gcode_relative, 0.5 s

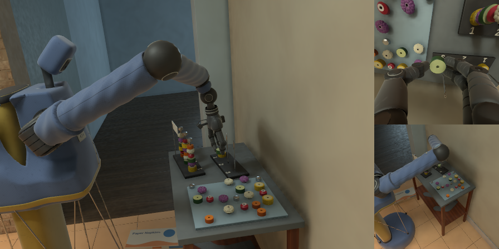R 773 -29 166, 14 1 -99, -16 99 -1, 32, tips 0 -27 176, 15 27 178, -15 27 178. Base. Camera 556 -1370 736, 5 95 -31, 99 -8 -9

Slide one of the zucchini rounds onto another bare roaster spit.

G91 G1 X40.5 Y92.9 Z62.1 A0.0 B0.0 C0.0 S17.1
